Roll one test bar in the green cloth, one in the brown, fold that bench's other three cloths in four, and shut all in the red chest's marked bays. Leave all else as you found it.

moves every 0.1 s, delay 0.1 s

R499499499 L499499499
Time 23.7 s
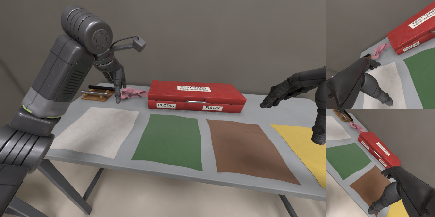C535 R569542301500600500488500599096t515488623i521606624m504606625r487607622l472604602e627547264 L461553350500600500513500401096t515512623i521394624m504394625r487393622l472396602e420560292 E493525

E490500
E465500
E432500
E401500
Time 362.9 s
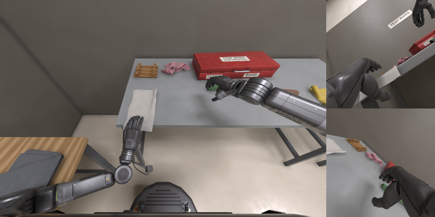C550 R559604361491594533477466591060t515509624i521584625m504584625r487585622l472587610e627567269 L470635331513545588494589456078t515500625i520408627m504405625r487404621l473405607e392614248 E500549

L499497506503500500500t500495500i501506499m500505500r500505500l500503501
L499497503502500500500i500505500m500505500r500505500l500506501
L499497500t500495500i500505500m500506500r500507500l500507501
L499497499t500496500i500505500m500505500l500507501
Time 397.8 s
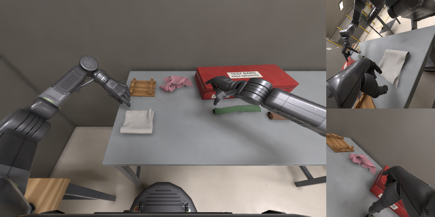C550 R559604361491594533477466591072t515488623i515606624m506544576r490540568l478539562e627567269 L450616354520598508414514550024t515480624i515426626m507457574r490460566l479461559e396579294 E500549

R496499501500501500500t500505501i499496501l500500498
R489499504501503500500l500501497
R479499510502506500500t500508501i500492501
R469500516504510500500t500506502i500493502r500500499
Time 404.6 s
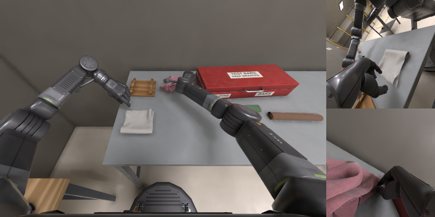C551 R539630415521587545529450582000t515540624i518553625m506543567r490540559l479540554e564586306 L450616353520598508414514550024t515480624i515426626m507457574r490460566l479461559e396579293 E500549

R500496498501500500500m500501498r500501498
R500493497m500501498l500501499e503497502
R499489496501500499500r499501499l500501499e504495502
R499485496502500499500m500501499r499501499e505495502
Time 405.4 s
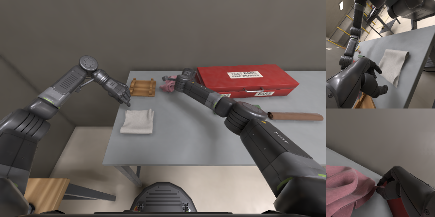C551 R537622412522585548529447580000t515541624i518554625m506545563r490543556l478542551e568584307 L450616353520598508414514550024t515480624i515426626m507457574r490460566l479461559e396579293 E500549

R495475485503495501500
R495474484503493502500
R496479487502494501500
R497485491502496501500
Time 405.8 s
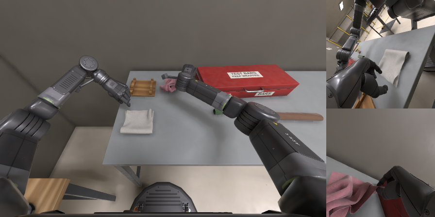C551 R534612407518583553524444579000t515541624i518554625m506545563r490543556l478542551e577583305 L450616353520598508414514550024t515480624i515426626m507457574r490460566l479461559e396579293 E500549

R498491495
R500497497500499501500
hold
R501499499
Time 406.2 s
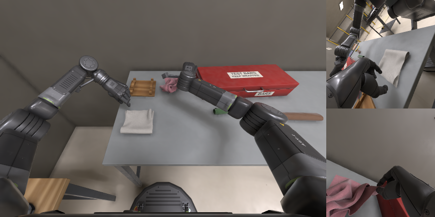C551 R533608405515582555521443579000t515541624i518554625m506545563r490543556l478542551e580583304 L450616353520598508414514550024t515480624i515426626m507457574r490460566l479461559e396579293 E500549

hold
hold
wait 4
R500498499
hold
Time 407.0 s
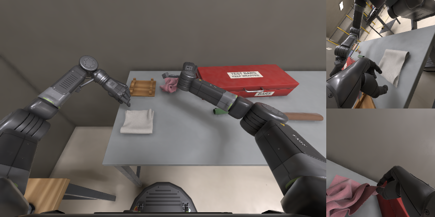C551 R533608405514582555521443579000t515541624i518554625m506545563r490543556l478542551e580583304 L450616353520598508414514550024t515480624i515426626m507457574r490460566l479461559e396579293 E500549

hold
R501499499
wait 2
R501498498 L501498499500499500500t500501500i499499500
R501497498501499500500 L501497499499498500500t501500500i499500500
R501494498e503495501 L501496498498496501500t500502500i500499500
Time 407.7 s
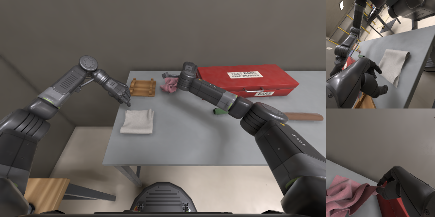C551 R533608405514582555521443579000t515541624i518554625m506545563r490543556l478542551e580583304 L450616353520598508414514549025t515481624i515426626m507457574r490460566l479461559e396579293 E500549

R500491497501499499500 L502494498497493502500t500500499i500500499
R499487496501498499500 L502492497496491502500t500502500i500498500
R500487495502497500500 L503491497496490502500t500501500i500499500
R500485495502497500500 L503490496495488502500t500502500i500498500e493494497
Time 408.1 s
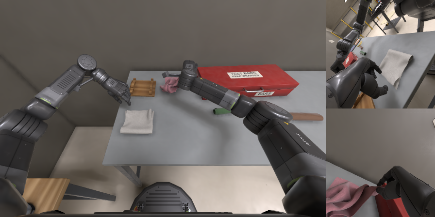C551 R533604404514581557518441579000t515541624i518554625m506545563r490543556l478542551e582581304 L450613353517598505409514538026t515482624i515425626m507457574r490460566l479461559e395578292 E500549

R501483494502497500500 L504489496494487502500
R500481494502497500500 L503488497493486502500i500498500
R500480493503497499500 L504488496492485501500t500501500i500499500
R500479493503496499500 L504488496492484501500t500501500i500499500
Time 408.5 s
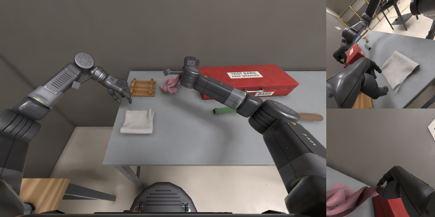C551 R532597402511579560515439578000t515541624i518554625m506545563r490543556l478542551e585579304 L451609351514599499403514518029t515483624i515423625m507457574r490460566l479461559e392576291 E500549

R500479493503496500500i502484493 L504489496492484501500
R501480493502496500500e510491499 L504488496492484500500t500502500i500499500
R500480493502496500500e509490499 L503489496492485499500
R500480493503496500500e509492498 L503490497492485499500i500499500
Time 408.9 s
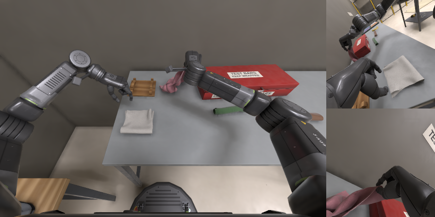C551 R532588399508576564510436576000t516541624i521553625m506545563r490543556l478542551e589576303 L453604350515598489401514492030t515485624i515422625m507457574r490460566l479461559e389575289 E500549

R500481493503496500500 L504491497493486499500i500499500
R502482493502497500500 L504492496493487498500
R502481492502497500500 L504492496493487498500
R502481492503497500500 L504492497492487498500
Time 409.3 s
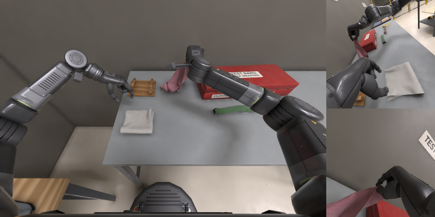C551 R532580397505574567506433574000t515542624i522553625m506545563r490543556l478542551e593573302 L454601348520596482406514470032t515485624i515421625m507457574r490460566l479461559e386574286 E500549

R502481492503496500500 L505492496492487497500
R502480491503496500500 L506492496493487497500
R503480490503496500500 L506493496493487497500e493496494
R503479490503496500500e510491496 L506493496492486496500
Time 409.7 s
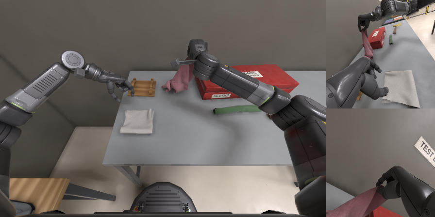C551 R532571393501571571501429571000t515542624i522552625m506545563r490543556l478542551e598570300 L457598347529592475415513448032t515485624i515421625m507457574r490460566l479461559e383572283 E500549

R504479491503496500500e510490496 L507493496492486496500
R503479490503496500500e510491495 L507493495492487496500
R504480490503496500500e510493494 L507494495493487495500
R504479489503496501500e510493494 L507494496493486494500
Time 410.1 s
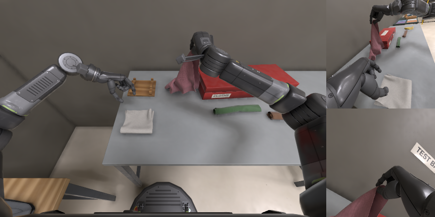C551 R533563390497568574497426568000t514542624i522552625m506545563r490543556l478542551e602567298 L460595345539587471427511432032t515485624i515421625m507457574r490460566l479461559e381572281 E500549

R504481489503497501500e510494494 L507494496493486494500
R503481489503496500500 L508494496493487494500
R504481489503496500500 L507495497494487494500
R504482489503496500500 L507496497494487494500
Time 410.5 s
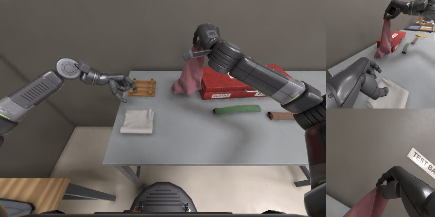C550 R535555386492564576493423564000t514542624i522552625m506545563r490543556l478542551e606564295 L463593344553580472444509418032t515485624i515421625m507457574r490460566l479461559e378571278 E500549

R504484490503497501500 L507497497495487494500
R504483489503497501500 L508497498496487493500
R505483488503497500500t503515494 L508498498496486492500
R504484487503496500500 L508498498495485492500
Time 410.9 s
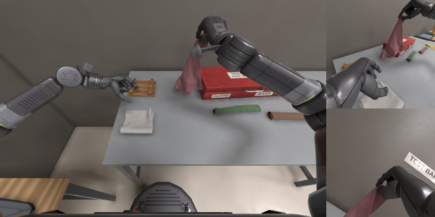C550 R536548381488561579491421560000t514542624i522552625m506545563r490543556l478542551e610562292 L467591344566572478462507408032t515485624i515421625m507457574r490460566l479461559e376571274 E500549

R505484486503496501500 L509498498496485492500
R505483486503496501500 L509498498497485491500
R506483485503496501500e511491489 L510498497497484490500
R506484485503496501500 L511499497497484490500
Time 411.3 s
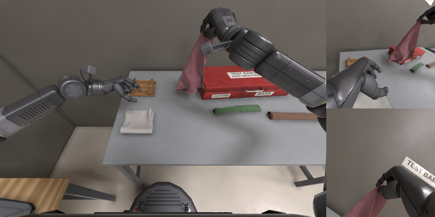C550 R538541376483557580488418556000t512543623i522552625m506545563r490543556l478542551e614561289 L471591344578562491485505401032t515485624i515421625m507457574r490460566l479461559e373572270 E500549

R506484485503496501500 L511499497498484491500
R505484485503496500500 L511498497498485491500
R505485485502497500500 L511498497499485491500
R505487486502497501500 L510499497500486491500
